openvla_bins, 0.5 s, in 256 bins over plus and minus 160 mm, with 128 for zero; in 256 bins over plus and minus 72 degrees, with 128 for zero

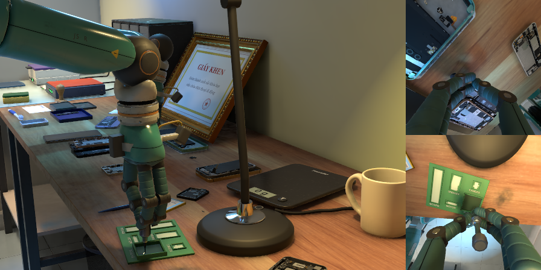R -89 123 845, 2 97 24, 57 19 -80, 4, tips 0 -10 145, 12 10 146, -12 12 146. L -152 6 1442, -17 98 1, -34 -5 -94, 0, tips 0 6 145, 12 -4 146, -12 -3 146. Base. Camera 391, -2 -97 -25

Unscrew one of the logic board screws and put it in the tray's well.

127 112 124 128 128 128 0 128 128 128 128 128 128 128 128 128 128 128 128 128 128 128 0 128 128 128 128 128 128 128 128 128 128 128 128
